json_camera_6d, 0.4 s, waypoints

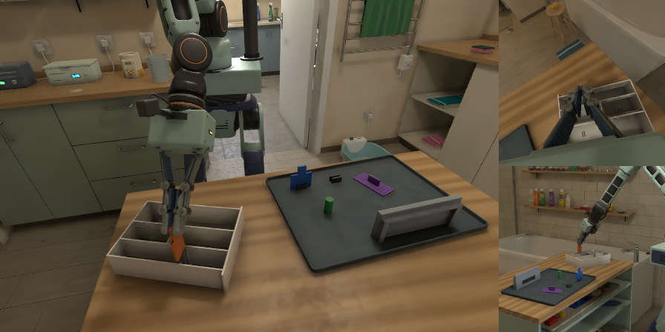R -123 92 422, -7 99 -11, -98 -5 17, 5. Base. Camera 1232, -5 -83 -55
{"arm": {"position": [-0.123, 0.092, 0.422], "rotation": [-0.160, -0.119, -0.980, -0.984, -0.055, 0.167], "gripper": 0.005}, "base": [0.000, 0.000, 0.000]}

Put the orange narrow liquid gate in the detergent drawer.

{"arm": {"position": [-0.122, 0.101, 0.428], "rotation": [-0.160, -0.120, -0.980, -0.984, -0.054, 0.167], "gripper": 0.000}, "base": [0.000, 0.000, 0.000]}
